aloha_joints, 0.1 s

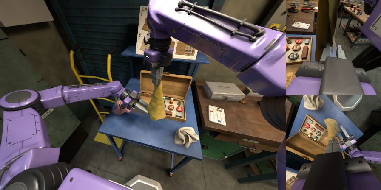R joints 133 -2 79 58 2 -133 -121, 456 57 1184, -2 -3 -100, -78 63 0, 5. L joints 110 61 61 109 12 -67 -78, 430 85 1010, -24 -93 -29, -97 25 0, 24. Torso joints 691. Base. Camera 129 23 1411, 69 20 -69, 27 -96 0
[1.916, 1.065, 1.065, 1.903, 0.216, -1.167, -1.355, 0.25, 2.318, -0.033, 1.383, 1.016, 0.032, -2.315, -2.113, 0.05, 0.691, 0.000, 0.000, 0.000]

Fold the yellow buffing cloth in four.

[1.913, 1.061, 1.065, 1.910, 0.213, -1.152, -1.361, 0.25, 2.318, -0.034, 1.383, 1.015, 0.033, -2.315, -2.113, 0.00, 0.691, 0.000, 0.000, 0.000]
